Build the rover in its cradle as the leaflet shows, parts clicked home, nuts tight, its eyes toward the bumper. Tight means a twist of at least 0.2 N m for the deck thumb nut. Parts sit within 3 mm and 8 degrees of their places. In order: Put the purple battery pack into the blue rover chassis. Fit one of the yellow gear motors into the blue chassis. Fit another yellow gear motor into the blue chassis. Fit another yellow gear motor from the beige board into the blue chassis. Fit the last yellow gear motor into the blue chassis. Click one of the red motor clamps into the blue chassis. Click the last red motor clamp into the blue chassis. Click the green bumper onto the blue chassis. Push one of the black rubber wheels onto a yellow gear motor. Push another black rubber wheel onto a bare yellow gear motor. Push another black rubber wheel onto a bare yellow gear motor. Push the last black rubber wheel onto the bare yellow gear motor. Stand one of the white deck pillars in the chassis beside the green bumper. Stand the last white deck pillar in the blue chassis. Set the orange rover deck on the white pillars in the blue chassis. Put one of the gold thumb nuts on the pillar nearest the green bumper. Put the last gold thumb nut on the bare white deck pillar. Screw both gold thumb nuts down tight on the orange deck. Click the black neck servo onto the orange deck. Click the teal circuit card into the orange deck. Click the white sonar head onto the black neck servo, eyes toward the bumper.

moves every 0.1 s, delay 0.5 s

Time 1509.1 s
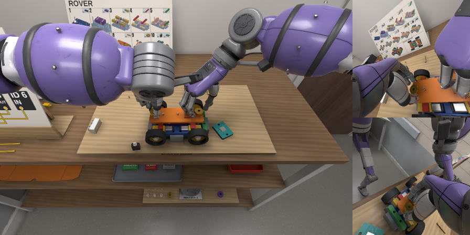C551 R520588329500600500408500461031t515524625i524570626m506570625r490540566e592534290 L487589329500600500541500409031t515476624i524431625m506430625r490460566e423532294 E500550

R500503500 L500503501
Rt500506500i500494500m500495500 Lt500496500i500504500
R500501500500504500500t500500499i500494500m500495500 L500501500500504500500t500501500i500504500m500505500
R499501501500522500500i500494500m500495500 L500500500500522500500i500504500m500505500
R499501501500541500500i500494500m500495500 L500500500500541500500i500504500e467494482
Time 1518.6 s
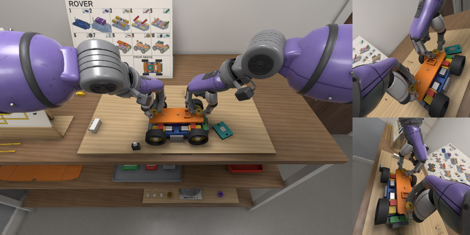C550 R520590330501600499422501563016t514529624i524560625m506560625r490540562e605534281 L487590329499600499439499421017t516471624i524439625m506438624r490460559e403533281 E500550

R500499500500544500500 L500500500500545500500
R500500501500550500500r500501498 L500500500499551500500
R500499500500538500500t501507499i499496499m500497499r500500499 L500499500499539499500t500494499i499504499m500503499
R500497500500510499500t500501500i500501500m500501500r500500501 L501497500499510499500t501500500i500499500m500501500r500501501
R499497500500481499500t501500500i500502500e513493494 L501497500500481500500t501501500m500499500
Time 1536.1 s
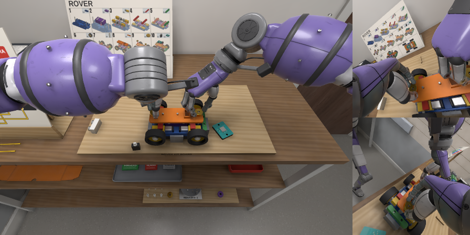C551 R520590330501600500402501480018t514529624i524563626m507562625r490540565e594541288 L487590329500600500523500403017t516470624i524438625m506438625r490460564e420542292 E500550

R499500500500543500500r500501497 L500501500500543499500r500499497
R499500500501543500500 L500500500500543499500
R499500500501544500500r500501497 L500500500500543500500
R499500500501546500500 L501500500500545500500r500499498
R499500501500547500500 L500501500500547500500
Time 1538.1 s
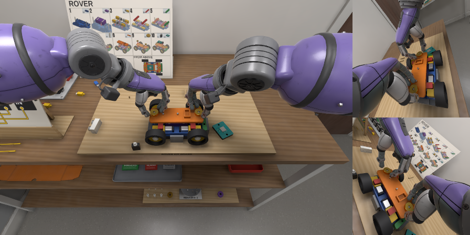C550 R520589330501600500436501577029t514524624i524568625m506569625r490541561e604536281 L487589329499600499425499434030t515476625i524432625m506431625r490459561e402535280 E500550

R500500500500447500500t500503500i500498500m500497500 L500500500500447500500t500496500i500503500m500503500e541507525
R499501499500457501500t500504500i500494500m500495500 L500501500500458501500t500494500i500505500m500505500
R499502499500473501500t500504500i500494500 L500503500500474501500m500505500
R500502499500487500500t500504500i500495500m501495500 L499503499500487501500t500498500i500505500m500505500
R500501500t500503500i500494500m501495500 Lt500500499i500505500m500505500
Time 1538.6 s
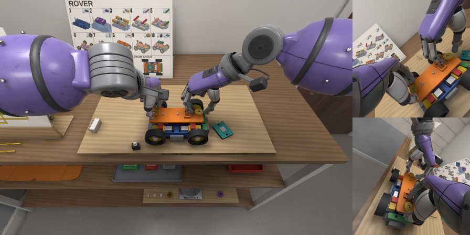C550 R520589330501600500400501505030t515524624i524570626m506569625r490540565e600538285 L487589329501600500498500400030t515476625i524431625m506431625r490460566e412538287 E500550

Rt500498500i500494500m500495500 Li500505500m500505500
Rt500499500i500499500m500499500 Li500503500m500500499
Rt501506499i499498499m500498499 Lt500493499i499501499m500502499r500500499
Rt501513497i499496498m500497498r500501497 Lt500487498i499503499m500504498r500500497
R501501501500514499500t501512497r500500497 L501500500499513500500t501486497i499505498m499506498
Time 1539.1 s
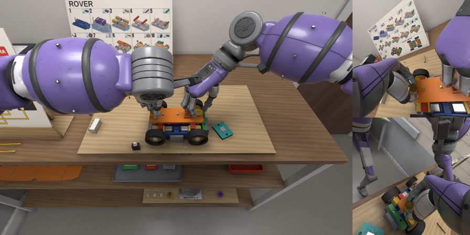C550 R520590330499600500408499461019t515528624i524563626m507563625r490540565e591541290 L487590329501600501541500409020t515472625i524438625m506437626r490460566e422541293 E500550

R500501501500535499500i499494498m499495498 L500500500499535500500t500490498i499504499m499505498r500500497e472492486
R500500500500547500500r500500497 L500501500500547500500t500490497i499505498r500500497
R500500500500548501500t501511497i498493498m500494498 L500501500500549500500t500488497i499505498m500506498
R500500501500547501500t502513497i498492498m500494498r500500497 L500501500500547500500t500486496i499507498m500507497r500500497e468493478
R500500501500546501500t502514497m500493498r500501497 L500500500500546499500r500499497
R500501500500544500500t502514496e506499495 L500501500499545499500e482490486
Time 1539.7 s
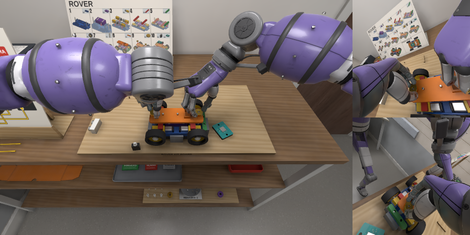C551 R520590330501600500403501475017t515530624i524562626m507561625r490540563e596540287 L487590329500600499529499404018t516471624i524439625m506438625r490460563e417539291 E500550

R500501500500543500500r500501497 L500501500499543499500r500499497
R500501501500544500500r500501498 L500501500500543499500r500499498
R500501501500543500500 L500501500500542499500e501498501
R500501501500544500500 L500500500500543499500
R500501501500544500500 L500500500500544500500r500499499
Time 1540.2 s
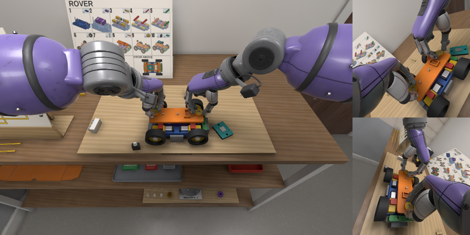C550 R520589330500600500417500555016t515530624i524561626m506560625r490541559e605536281 L487590329499600500447499415017t516470624i524439625m506438625r490459559e403535281 E500550

R500501501500547499500e466506523 L500501500500547500500
R500501501500551499500m500494497r500501499 L500501500500551500500t500488497
R500500500500536499500t501507499i500497499m500497499r500501500 L500499500500536499500t500494499i499503499m500503499
R500499500500507499500t501500500i500501500m500501500r500499500 L501498500500508499500t500501500i500499500m500499500r500501501
R500498500500479499500t501499500i500502500m500501500r500499501 L501498500500479501500
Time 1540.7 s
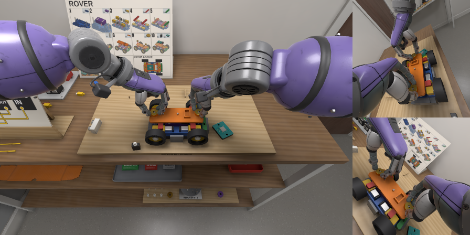C550 R520589330500600500479500598016t514530624i524561626m506560626r490542556e597540286 L487590329500600500403500476017t515470624i524439625m506438625r490458557e405536283 E500550

R500499500500459499500t501499500i500502500m500502500e532491482 L500499501500458501500t500501500i500498500m500498500
R500500500500451500500t500498500i500503500m500502500 L499499501500450500500t500501500i500497500m500497500
R500500500500451500500t500497500i500504500m500504500 L500499500501451499500t500503500i500496500m500496500
R501500500499455500500t500494500i500507500m500507500r500499504 L500500499501456500500t500504500i500494500m500495500r500501504
R501500500499456500500t500497500r500499505e517488487 L500500500500456500500t500502500r500501505
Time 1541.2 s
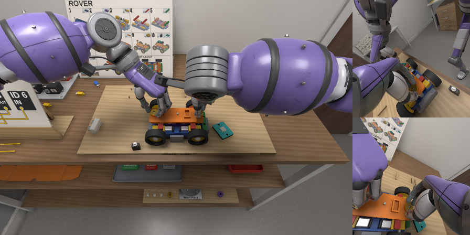C551 R520589330500600500527500596018t514528624i524561626m506561626r490542556e589541291 L487589329500600500403500525019t515472625i524438625m506437625r490458556e411538286 E500550

R500500500499456501500t501500500r500498506 L500500500500456499500t500501500i500497500r500501505e500503500
R500500500500456501500i500501500r500499505 L500500501500456499500r500501505
R500500501500456501500r500500504 L500499501501455500500r500501504
R500500501500456501500 L500499501501454500500r500500503
R500500500499452501500 L500500501501452500500r500500502e531504522
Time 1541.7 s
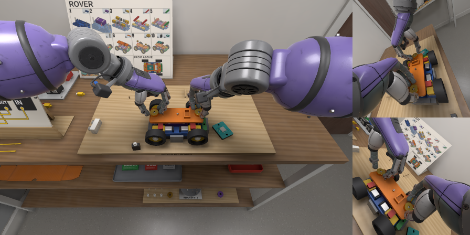C550 R520589330501600500448501585029t514523624i524567626m506567626r490541559e603537282 L487589329499600500416499446028t515475624i524433625m506432625r490459559e402533280 E500550

R500500500499448500500 L500501501500448501500
R499501500500452500500t500505500i500495500m500494500r500500501 L500501501500453501500t500495500i500505500m501505500
R499502499500465500500 L500502500500465501500
R500502499500479500500t500505500i500494500m500494500 L500502499500479501500t500495500i500505500m500505500
Rt500505500i500494500m500494500 Lt500500499i500506500m500505500
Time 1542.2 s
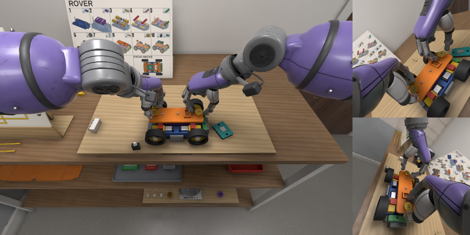C550 R520589330501600500403500523030t515524624i524569625m506569626r490540565e601537283 L487589329501600500480500402030t515476624i524431625m506431625r490460565e410537286 E500550

R500501500t500499500i500494500m500494500 Lt500501500i500505500m500505500
Rt500501499i500499499m500498499 Li500506500m500505500
Rt500508498i499497499m500497498r500500499 Lt501496499i500501499m500501499
R501501501500512500500t501515496i499496498m500496497r500500497 L500501499499512500500t501490498i499503499m500502499r500500498e491494496
R501501501500533500500t501516496i499494498m500494497 L500502499499533500500t502484496i499505498m499504497r500500497
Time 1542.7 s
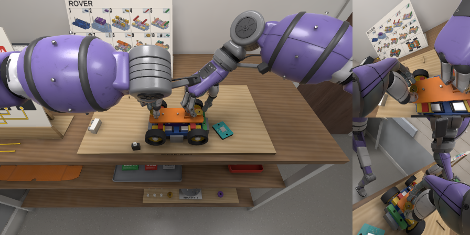C550 R520589330500600500408500462020t515528625i524564626m506563626r490540566e591541290 L487589329500600501541500409021t515472625i524436625m506436625r490460566e422540293 E500550

R500501500500547500500i499493498r500500497e531491479 L500501500500547500500m499506497
R500501500500548500500m499493497r500500497 L500501500500548500500t501486496i499507497m500507497r500500497
R500501501500546500500t503514496 L500501501500547500500r500500497
R500501501500545501500r500500497 L500501500500545499500t499487497e475493481
R500501500500545501500e507499494 L500501500499545499500i498507498r500500497e481487485
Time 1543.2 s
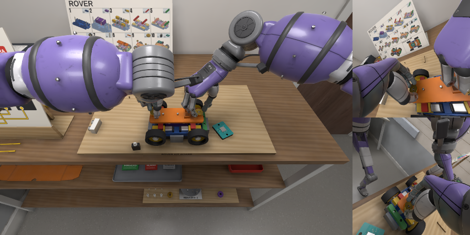C551 R520589330500600500404500473017t515530624i524562625m506561625r490541564e596540287 L487590329500600500530500405018t515471624i524439625m506439625r490460565e417538291 E500550

R500501500500543500500i498493498m500495498r500501497 L500502500499544499500
R499501501500544500500 L500502500499544499500r500499497
R499501501500544500500 L499501500500543499500
R500501501500544500500t504514496r500501498 L500501501500543499500
R500502501500544499500t504508498i500496498m501497499 L500501501500543500500r500499499e514521510
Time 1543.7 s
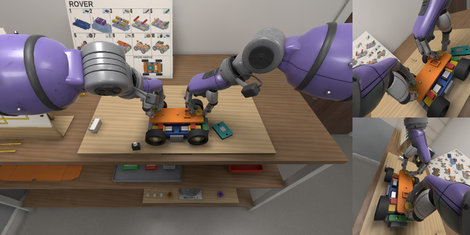C550 R520589330500600500416500554015t514530624i524561625m505560625r490541560e605536281 L487589329499600500449500414016t516470624i524440625m506439625r490460561e403534281 E500550

R500502501500547499500t503506499i500497499m501498500r500501500 L500502500500547500500
R500504501500552499500t501502500m500498499r500500502e459507525 L500502500499552500500t500489496i499506498m499506498r500499499
R500503500500538499500t501501500i500501500m500499499r500499503 L500501500499538500500t500494498i500503499m500503499
R500501500500510499500t501496501i500505501m500503500r500499505 L500499500499510500500t500500501i500500501m501500500r500501500
R500501500499481499500t502491501i500510501m500508501r500498507 L500499500500481500500t500501500i500499500m501498500r500501501
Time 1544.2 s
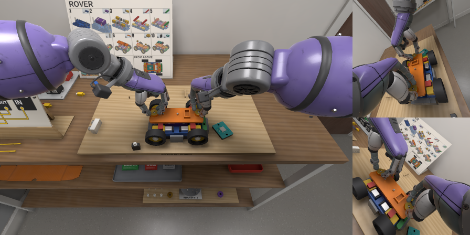C550 R520589330499600500477500597011t514533623i523560625m505560625r490542557e597539286 L487590329500600500403500474016t515470624i524440625m506439625r490459557e405536283 E500550

R500501500499460499500t502489502i500510501m500509501r500499506 L500499501500459500500t500501500i499498500m500498500
R500501499500451499500t501489502e537492477 L500500500500450500500t500502499i500498499m500498500e473489481
R501501499500450500500t500489501 L500500500500451500500t500502500i500497500m500497500
R501500500500452500500t500496500 L500500500500454500500t500505500i500493500m500494500r500501503
R501500501500455500500t500500499e518489486 L500500500500456500500t500503500i500494500r500501506
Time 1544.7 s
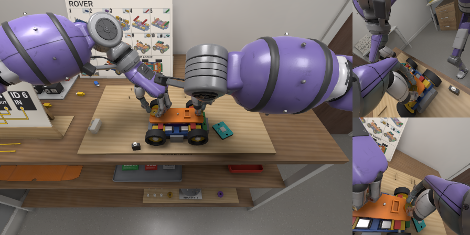C551 R520589330499600500529500596011t514535623i523561625m506561624r490541561e589541291 L487589329500600500403500526018t516471625i524439626m507439625r490458557e411540286 E500550

R500500501500456500500t500502500 L500500500500456499500e501504500
R501499501500455501500 L500499501501455499500r500500505
R501500501500456501500 L500500501501455500500r500500503
R500499501500455501500 L500500501501454500500
R499500500499452500500 L500500501500452500500r500500501e530503522
